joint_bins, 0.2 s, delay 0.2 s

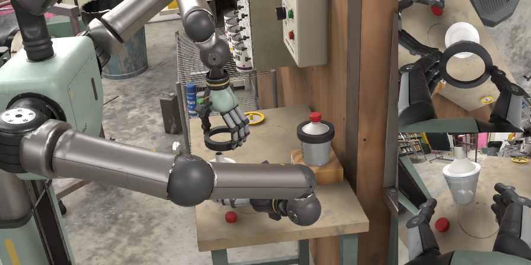R joints 79 14 -109 53 -60 79 96, 488 25 63, -63 73 -24, 76 66 1, 113, tips 0 -66 145, 23 63 147, 0 64 147, -23 63 147. L joints 123 29 -112 120 -72 23 143, 444 116 175, -1 1 -100, -81 58 1, 94, tips 0 58 145, 23 -49 147, 0 -53 147, -23 -49 147. Torso joints 723. Base. Camera 577 -1122 868, -14 87 -48, 99 9 -12

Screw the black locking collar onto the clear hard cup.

128 128 128 128 128 128 128 229 128 128 128 128 128 128 128 128 128 128 128 128 128 126 128 127 127 128 130 160 128 128 128 128 128 128 128 128 128 128 128 128 128 128 128 128
